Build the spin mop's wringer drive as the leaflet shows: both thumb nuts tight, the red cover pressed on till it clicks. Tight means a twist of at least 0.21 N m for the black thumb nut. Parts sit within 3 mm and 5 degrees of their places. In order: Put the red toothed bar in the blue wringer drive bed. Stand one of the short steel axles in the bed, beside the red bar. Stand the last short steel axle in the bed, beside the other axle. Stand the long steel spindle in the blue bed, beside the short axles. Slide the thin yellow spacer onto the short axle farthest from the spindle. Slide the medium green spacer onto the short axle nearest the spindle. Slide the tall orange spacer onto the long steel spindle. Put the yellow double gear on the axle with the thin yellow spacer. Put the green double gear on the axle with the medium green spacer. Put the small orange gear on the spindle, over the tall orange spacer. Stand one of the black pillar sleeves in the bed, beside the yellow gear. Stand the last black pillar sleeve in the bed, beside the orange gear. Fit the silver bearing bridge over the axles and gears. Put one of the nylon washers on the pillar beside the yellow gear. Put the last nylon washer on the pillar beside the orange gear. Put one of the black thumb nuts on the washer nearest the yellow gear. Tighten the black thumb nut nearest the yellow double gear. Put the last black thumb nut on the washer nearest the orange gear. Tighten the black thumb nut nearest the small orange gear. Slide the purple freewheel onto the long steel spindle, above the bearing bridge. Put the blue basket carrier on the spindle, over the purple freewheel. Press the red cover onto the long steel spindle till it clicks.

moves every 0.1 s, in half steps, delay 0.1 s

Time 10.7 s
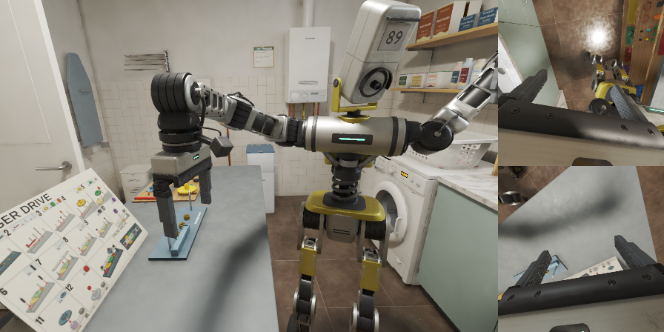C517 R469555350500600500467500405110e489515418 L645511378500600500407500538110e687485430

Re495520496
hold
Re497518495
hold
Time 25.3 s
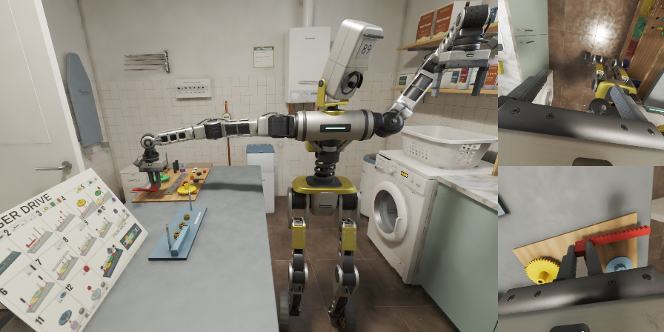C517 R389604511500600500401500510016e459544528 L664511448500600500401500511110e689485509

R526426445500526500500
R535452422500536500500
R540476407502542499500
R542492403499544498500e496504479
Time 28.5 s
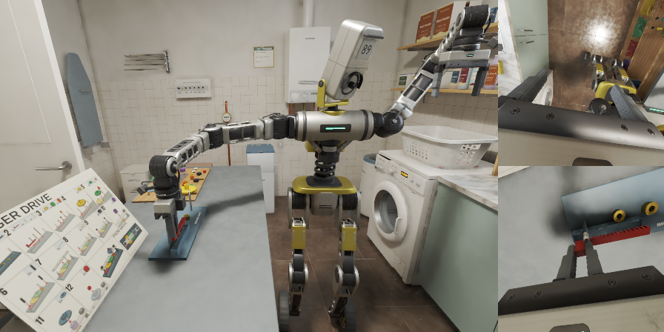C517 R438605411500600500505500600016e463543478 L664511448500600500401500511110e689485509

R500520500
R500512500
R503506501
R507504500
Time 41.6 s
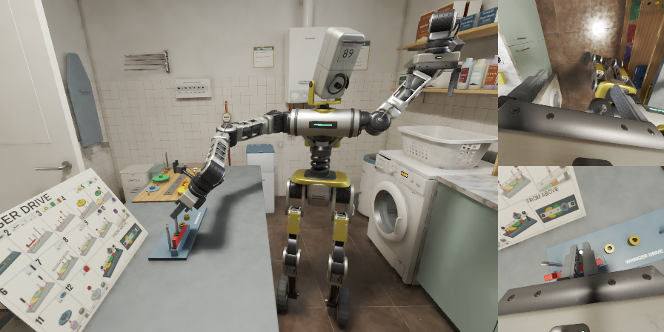C517 R432600432433573512517500598008e476546496 L649511458500600500405500532110e687485512

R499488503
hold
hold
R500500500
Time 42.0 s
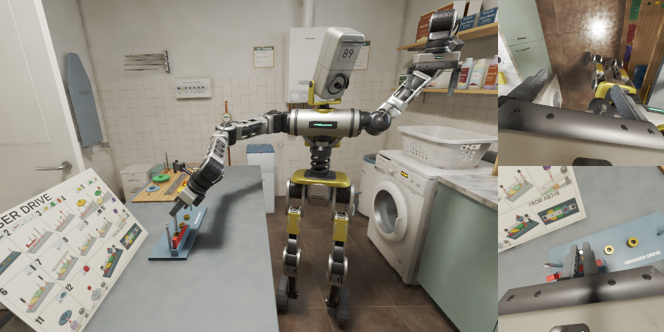C517 R432597432433573512517500598008e475545496 L649511458500600500405500532110e687485512

hold
R500502500500500496500
R497504499498500494500
R497506499498500494500
R500508500
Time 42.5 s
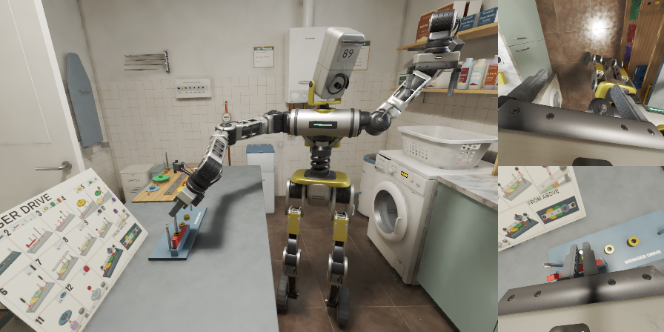C517 R431598432435575511518500598008e475545496 L649511458500600500405500532110e687485512

R500508500
R500508500
R500508500
R500508500
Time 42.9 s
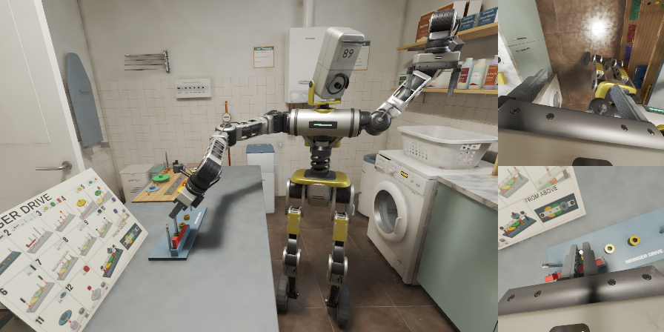C517 R431600432436576511518500598008e475545496 L649511458500600500405500532110e687485512

hold
hold
R500500500501500502500
hold
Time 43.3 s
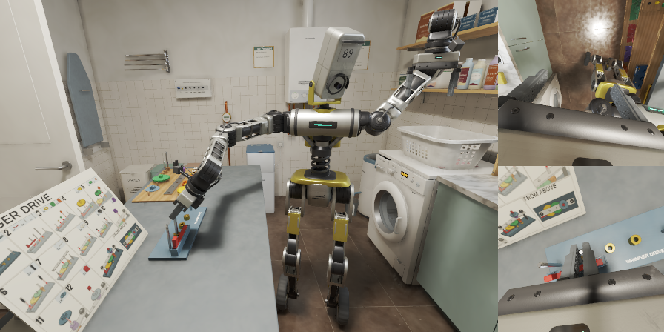C517 R431601432436576511517501598008e476546496 L649511458500600500405500532110e687485512

hold
R498504501
R498508501
R500510500
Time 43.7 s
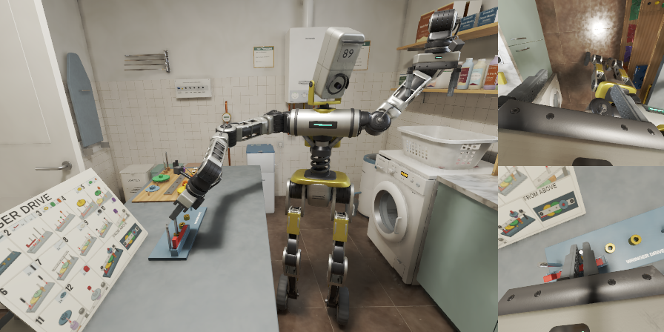C517 R431601432435576511517500598008e476546496 L649511458500600500405500532110e687485512

R500510500
R500508500
R500506500
hold
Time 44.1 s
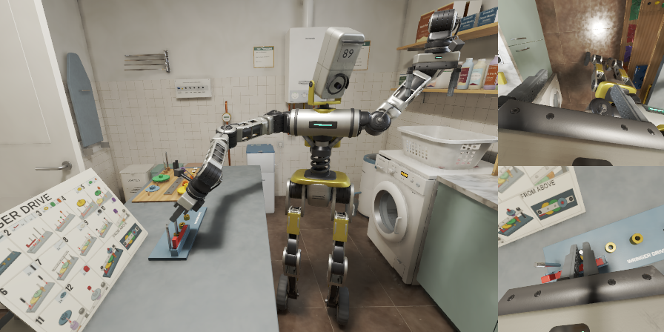C517 R432603432435575511518500598008e476547496 L649511458500600500405500532110e687485512

hold
hold
R498500501500500500516
hold
R500500500
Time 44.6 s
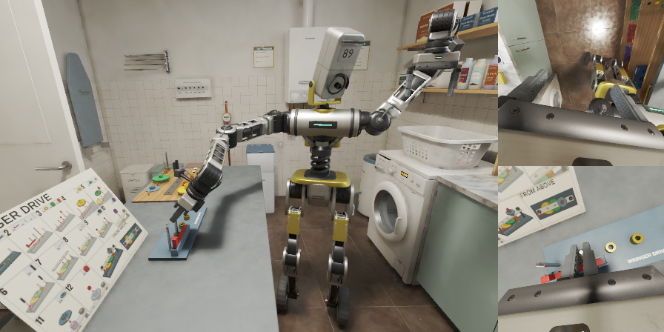C517 R431603432435575511517500598017e476547496 L649511458500600500405500532110e687485512

hold
R496486512
R487460535e466470536
R475454564
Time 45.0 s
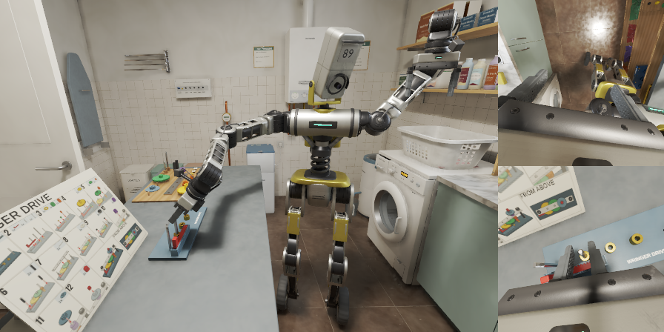C517 R431602433435575511517500598024e475547497 L649511458500600500405500532110e687485512

R467472588
R462488603
R461494606
R460496604
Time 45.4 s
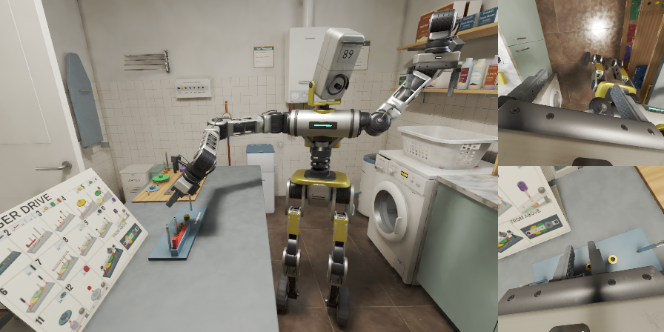C517 R425596450435575511517500599024e464541515 L649511458500600500405500532110e687485512

R460496604501500502500
R460498604
R460500604
R460500604
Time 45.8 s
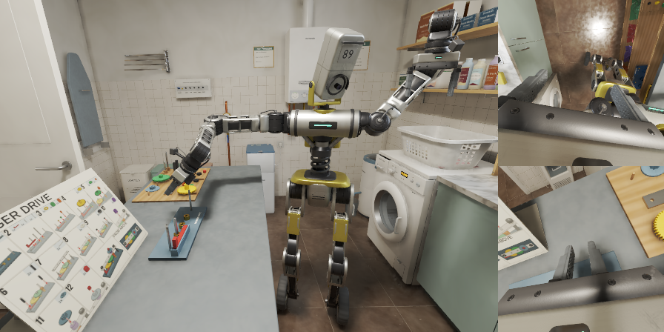C517 R416595473435575511517501599024e458541537 L649511458500600500405500532110e687485512

R460498604
R462498603
R460500604
R461500606501500502500
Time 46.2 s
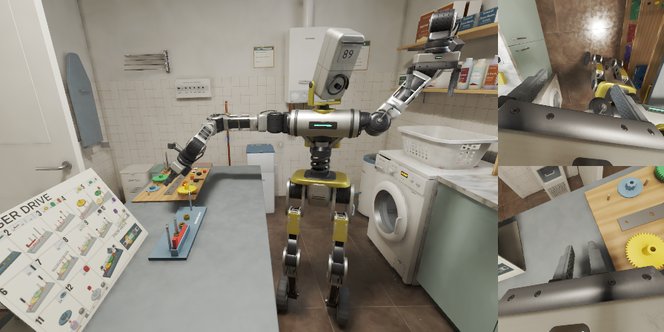C517 R408594495435575511517500599024e459542559 L649511458500600500405500532110e687485512

R461500606
R460500604
R460500604
R462500603e537506564 Le500498500
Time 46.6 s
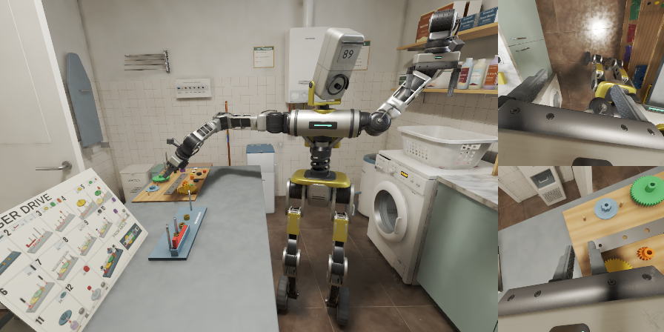C517 R400594518434574511517500599024e465542577 L649511458500600500405500532110e687485512

R462500603e538510559
R460500604
R460500604501502502500
R462500603
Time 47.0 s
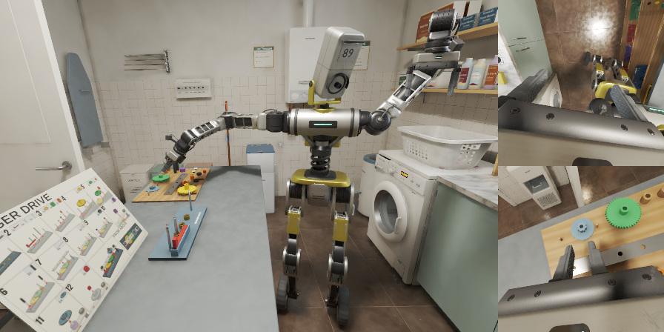C517 R391594541434574511517500599024e473543589 L649511458500600500405500532110e688485512

R462500603
R461500606e528504529
R461500606e520510520
R460500604499500503500
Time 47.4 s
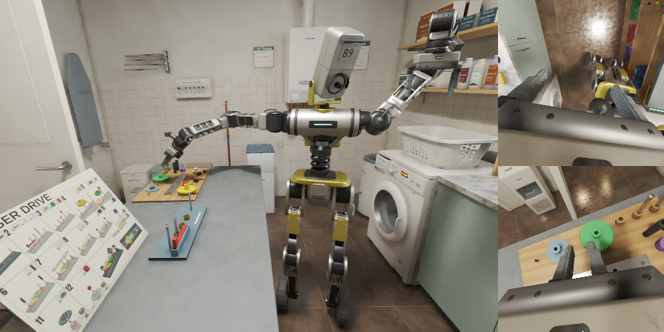C517 R383595563434574512518500598024e479543596 L649511458500600500405500532110e687485512

R462500603
R462500603
R460498604
R464498595
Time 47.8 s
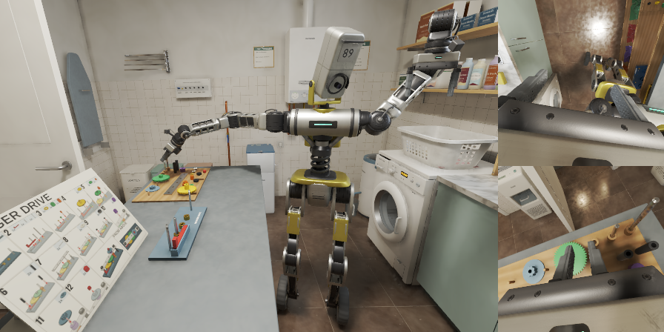C517 R375595586433573512518500598024e480544598 L649511458500600500405500532110e687485512

R470500582
R479500556
R490500525
hold
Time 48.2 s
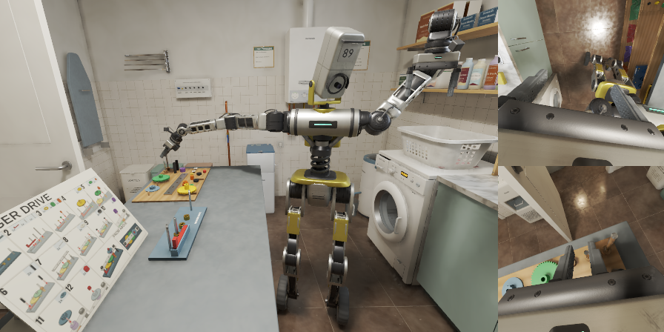C517 R368595604433573511518501598024e477546594 L649511458500600500405500532110e687485512

hold
hold
hold
R499528498e497518495
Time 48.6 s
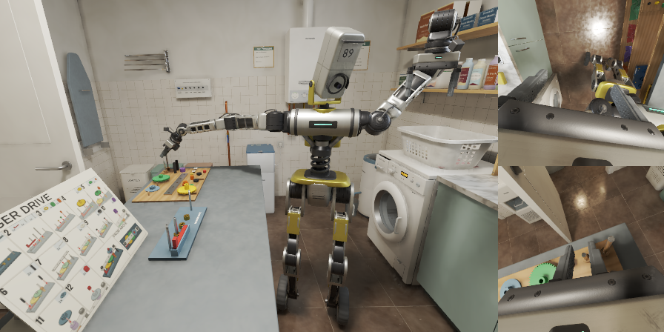C517 R368595604433573512518500598024e477546594 L649511458500600500405500532110e687485512

R497556499
R497560499
R499546498
R502530499
